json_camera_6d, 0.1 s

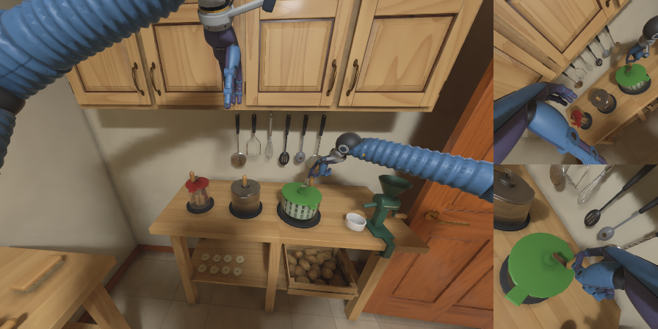R 354 88 784, 2 94 35, -19 -34 92, 0, tips 34 90 107, 30 122 141, 6 31 68, -9 29 62. L -36 -159 415, 0 90 43, -9 43 -90, 116, tips 15 27 139, 23 -111 142, 6 -111 142, -11 -112 137. Camera 638, 0 -90 -43
{"right": {"position": [0.354, 0.088, 0.784], "rotation": [-0.981, 0.088, -0.174, -0.194, -0.343, 0.919], "gripper": 0.000, "thumb": [0.034, 0.090, 0.107], "index": [0.030, 0.122, 0.141], "middle": [0.006, 0.031, 0.068], "ring": [-0.009, 0.029, 0.062]}, "left": {"position": [-0.036, -0.159, 0.415], "rotation": [0.996, 0.037, -0.079, -0.087, 0.425, -0.901], "gripper": 0.116, "thumb": [0.015, 0.027, 0.139], "index": [0.023, -0.111, 0.142], "middle": [0.006, -0.111, 0.142], "ring": [-0.011, -0.112, 0.137]}}

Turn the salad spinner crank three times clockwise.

{"right": {"position": [0.362, 0.099, 0.759], "rotation": [-0.982, 0.086, -0.171, -0.190, -0.340, 0.921], "gripper": 0.000, "thumb": [0.034, 0.090, 0.107], "index": [0.028, 0.117, 0.143], "middle": [0.005, 0.031, 0.068], "ring": [-0.009, 0.028, 0.062]}, "left": {"position": [-0.035, -0.159, 0.415], "rotation": [0.996, 0.036, -0.079, -0.087, 0.426, -0.901], "gripper": 0.116, "thumb": [0.015, 0.027, 0.139], "index": [0.023, -0.111, 0.142], "middle": [0.006, -0.111, 0.142], "ring": [-0.011, -0.111, 0.137]}}
